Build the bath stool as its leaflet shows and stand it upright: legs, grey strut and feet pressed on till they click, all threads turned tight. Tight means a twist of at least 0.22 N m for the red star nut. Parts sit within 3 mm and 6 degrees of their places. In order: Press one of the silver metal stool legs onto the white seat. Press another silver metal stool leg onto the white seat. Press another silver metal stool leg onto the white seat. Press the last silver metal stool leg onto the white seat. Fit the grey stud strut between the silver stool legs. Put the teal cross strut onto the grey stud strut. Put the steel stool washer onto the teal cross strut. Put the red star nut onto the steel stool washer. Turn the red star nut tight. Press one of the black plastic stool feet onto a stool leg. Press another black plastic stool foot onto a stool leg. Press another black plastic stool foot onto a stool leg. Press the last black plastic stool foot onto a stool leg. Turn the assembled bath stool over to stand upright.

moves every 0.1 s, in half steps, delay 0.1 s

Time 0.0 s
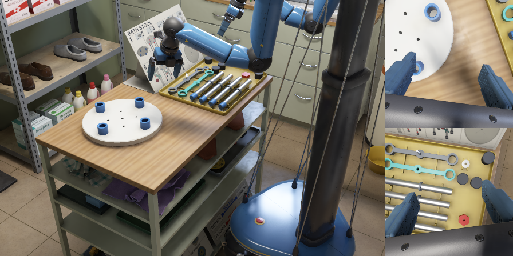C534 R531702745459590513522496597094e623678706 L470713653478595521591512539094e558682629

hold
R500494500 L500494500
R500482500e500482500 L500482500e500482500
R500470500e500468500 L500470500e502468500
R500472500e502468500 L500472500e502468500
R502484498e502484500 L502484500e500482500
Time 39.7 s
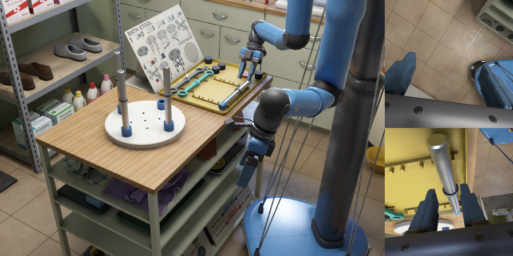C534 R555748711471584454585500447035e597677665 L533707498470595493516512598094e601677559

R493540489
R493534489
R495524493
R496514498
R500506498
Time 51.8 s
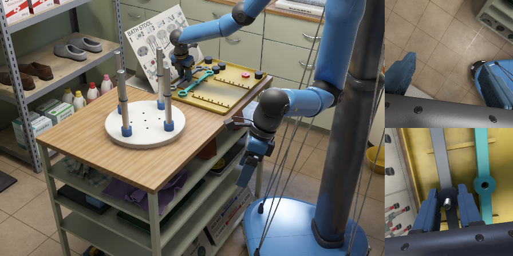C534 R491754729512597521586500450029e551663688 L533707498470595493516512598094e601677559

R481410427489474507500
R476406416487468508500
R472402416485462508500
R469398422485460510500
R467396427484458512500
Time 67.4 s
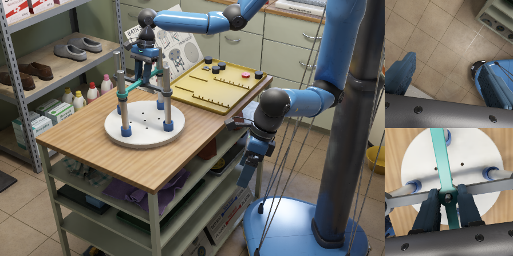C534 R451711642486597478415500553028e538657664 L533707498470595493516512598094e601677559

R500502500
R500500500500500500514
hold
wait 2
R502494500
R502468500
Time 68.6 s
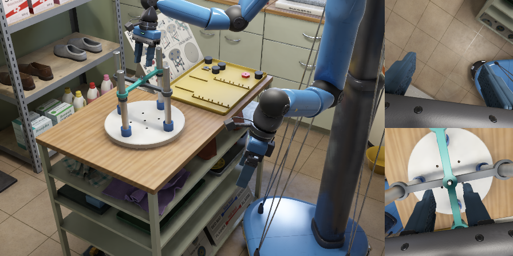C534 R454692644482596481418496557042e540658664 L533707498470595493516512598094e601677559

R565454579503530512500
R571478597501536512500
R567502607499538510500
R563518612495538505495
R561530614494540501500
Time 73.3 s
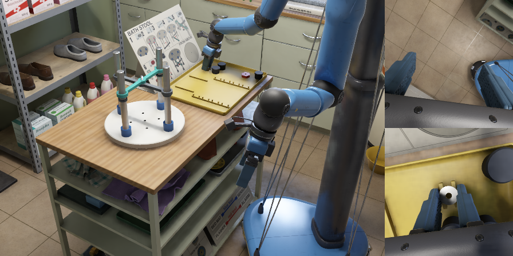C534 R515760765478597514553500585026e573669699 L533707498470595493516512598094e601677559

R489444474500488500500
R480426453500478502500
R470416434500470502500
R462414417500460504500
R457418406499454506500
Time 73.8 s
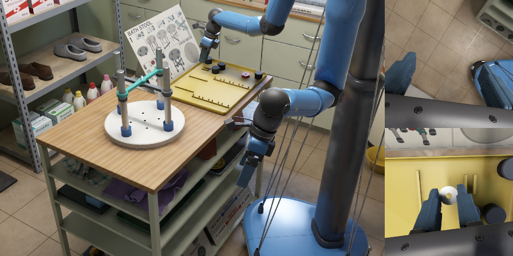C534 R510742753474596510536500593026e578673690 L533707498470595493516512598094e601677559

R456420402501452506500
R456420400501452508500
R456418400501452510500
R456418398501452510500
R456420398501452510500
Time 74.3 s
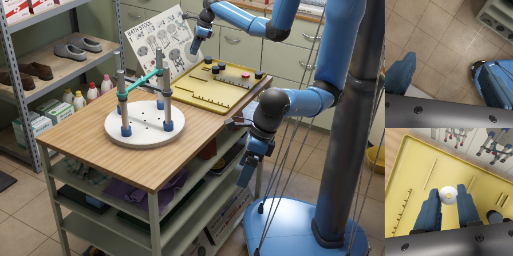C534 R498720726465594499492498600026e582675681 L533707498470595493516512598094e601677559

R456420398503452510500
R456422396505452509500
R456424396505452509500
R454426396505452509500
R453430393505452509500
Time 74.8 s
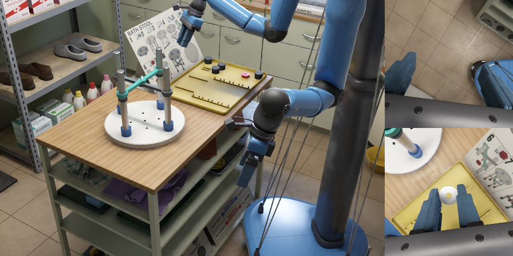C534 R486698698461591487450491586026e579675678 L533707498470595493516512598094e601677559

R451436391507450507500
R449444389508450503500
R443458390508448499500
R437472391509446495500
R434496399509448491500
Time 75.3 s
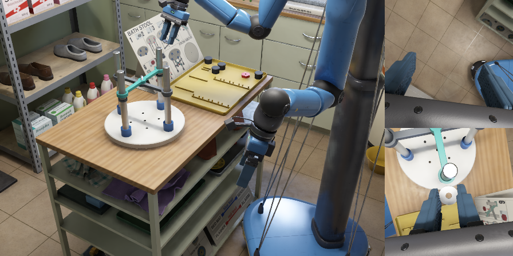C534 R472684669468592476416484553026e562671675 L533707498470595493516512598094e601677559

R431518407508448487500
R435540423506452483500
R441556442506460483500
R455562460504470486500
R469558476501480490500
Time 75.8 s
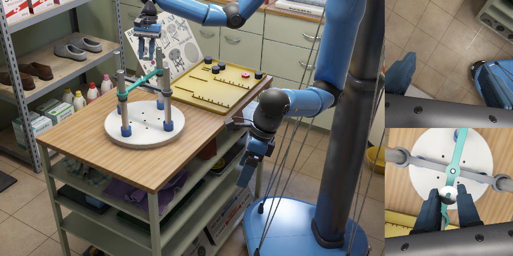C534 R454693648494596474401496511026e538656668 L533707498470595493516512598094e601677559

R485536490501490494500
R496512500
hold
hold
hold
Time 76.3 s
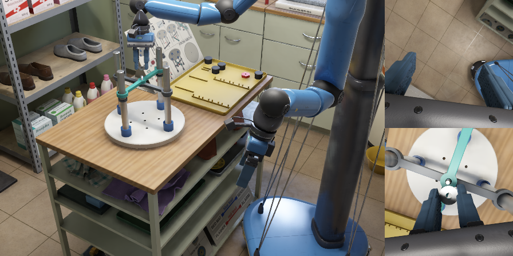C534 R451700645499597474400500504026e531651666 L533707498470595493516512598094e601677559

hold
R500502498
R501502494
R501504490
R499504490
R499506490
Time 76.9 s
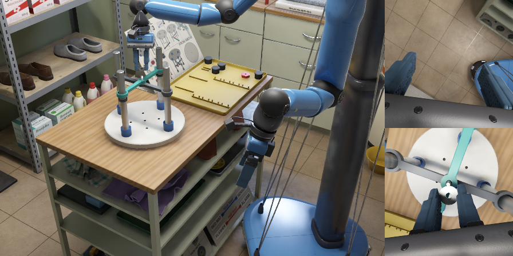C534 R451701644499597474400500504026e532651666 L533707498470595493516512598094e601677559

R499506492
R501508494
R501508494
R501510494
R500510498
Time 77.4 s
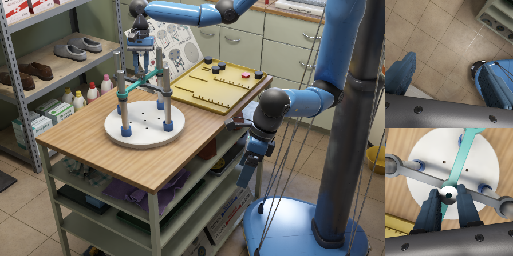C534 R451703642499597474400500504026e531651665 L533707498470595493516512598094e601677559

R500510500
R500510500
R500510500
R500510500
R500510500
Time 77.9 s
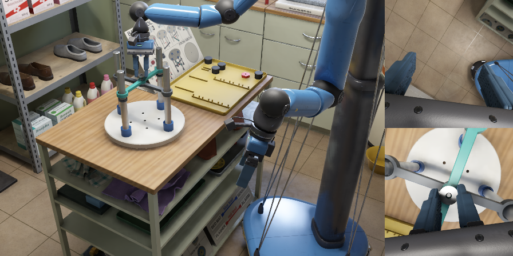C534 R451706642499597474400500504026e531651664 L533707498470595493516512598094e601677559

R500510500
R500508500
R500506500
hold
hold
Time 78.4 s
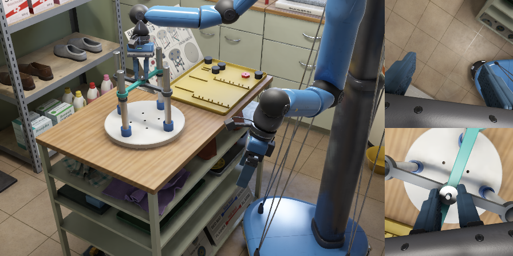C534 R451708642499597474400500504026e531650664 L533707498470595493516512598094e601677559

R502502500502500500510
hold
hold
hold
hold
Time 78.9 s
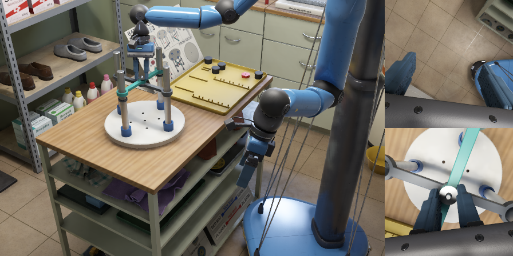C534 R451708642499597475400500504026e531651664 L533707498470595493516512598094e601677559

hold
R500490500
R500462500
R504438500500498502500
R515426506501496504500
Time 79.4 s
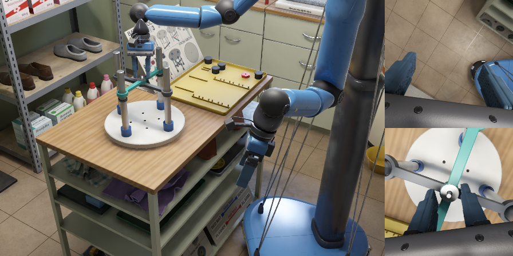C534 R451705642499597475400500504036e532651664 L533707498470595493516512598094e601677559

R533434512503492506500
R558464523506484513500
R580496536510478517500
R596522552514474520500
R603538563516470520500
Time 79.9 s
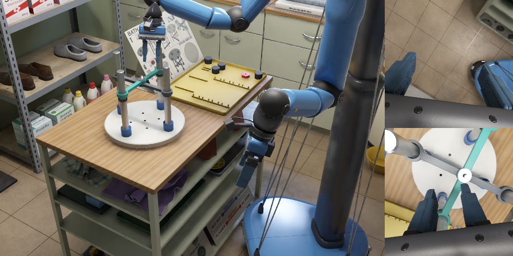C534 R463693647491597479401490493036e544661666 L533707498470595493516512598094e601677559

R604546571518470516500
R599548579518472514516
R596548584519472510500
R594546588517472508500
R589544592515472506500
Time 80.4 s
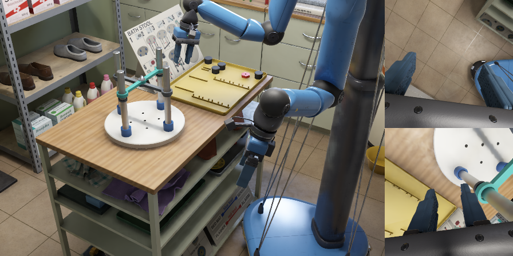C534 R490704667480597490410478464036e577675671 L533707498470595493516512598094e601677559

R587544593516474502500
R585544595516476500500
R585546597514476498500
R585546597513476496500
R585544597511476493500
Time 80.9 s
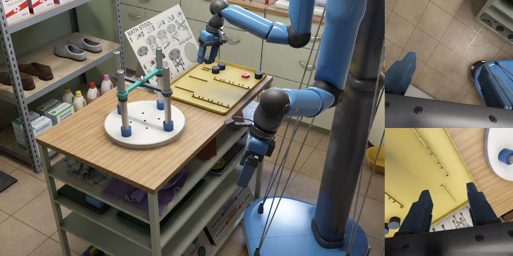C534 R514716693479598498422482440052e601677668 L533707498470595493516512598094e601677559

R585544599511476491500
R585546599509478489500
R587546597508478487500
R587546595506478487500
R589546594504478486500
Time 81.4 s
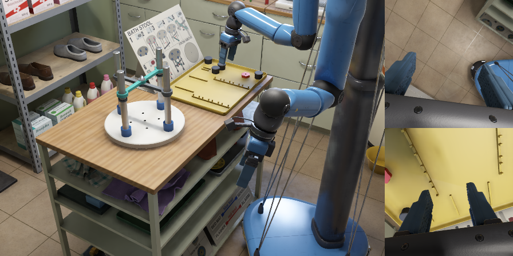C534 R538728719486599501437492423052e603676663 L533707498470595493516512598094e601677559

R586546589502478484500
R575550580500482486500
R559554562499486488500
R540556539501490490500
R521552523
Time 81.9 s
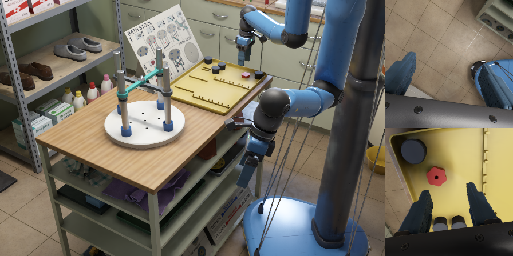C534 R559742741497600500452498412052e596677669 L533707498470595493516512598094e601677559

R509530511500498498500
hold
hold
hold
R500510500502502500500
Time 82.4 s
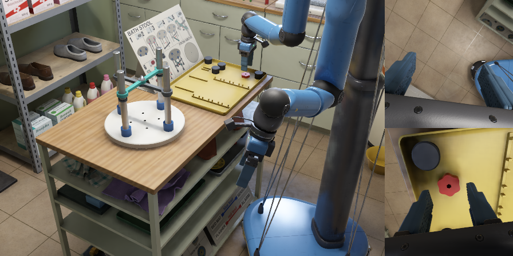C534 R562749744500600499454499411052e594677672 L533707498470595493516512598094e601677559

R498522502502504498500
R496530501
R498532502500502500500
R500530502
R500528500
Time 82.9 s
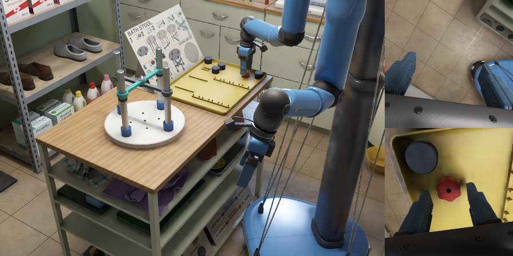C534 R561755744500600500452501412052e594677673 L533707498470595493516512598094e601677559

R500522500
R500514500
R500508500
R500504500500500500460
R500502500500500500460
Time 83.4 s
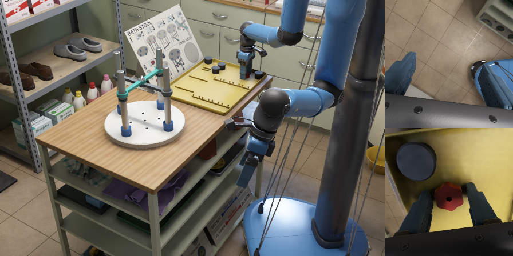C534 R561760744500600500452500412052e593677675 L533707498470595493516512598094e601677559

R500500500502500500460
hold
R500498500500500500460
hold
R498496498
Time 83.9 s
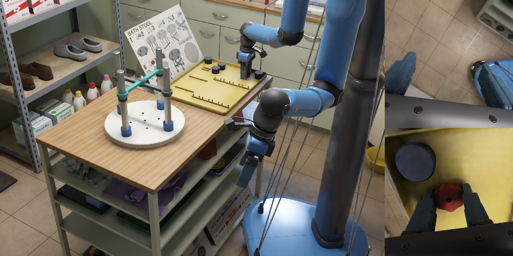C534 R561760744500600501452501412040e593677675 L533707498470595493516512598094e601677559

R493474489500492500500
R483450476500482500500
R467438456502468500500
R453436440502454500500
R441442426502442500500
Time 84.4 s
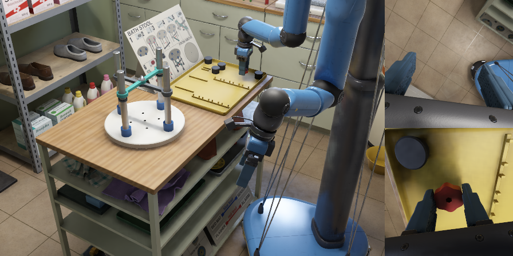C534 R557751739500600502464502407040e596677669 L533707498470595493516512598094e601677559

R433446421500434502500
R429448421498432502500
R425448422498430502500
R425448422496430501500
R425448424496430501500
